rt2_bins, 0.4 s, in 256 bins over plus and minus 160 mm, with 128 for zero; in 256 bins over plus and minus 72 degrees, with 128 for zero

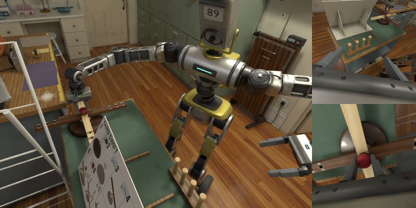R 501 -444 119, 0 0 -100, 89 -45 0, 34. L 351 365 285, 41 -77 -49, -90 -43 -7, 110. Base. Camera 873 289 783, -63 -45 -63, -62 79 5

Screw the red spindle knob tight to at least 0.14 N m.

0 128 128 128 128 128 43 194 128 128 128 128 128 128 0 128 128 128
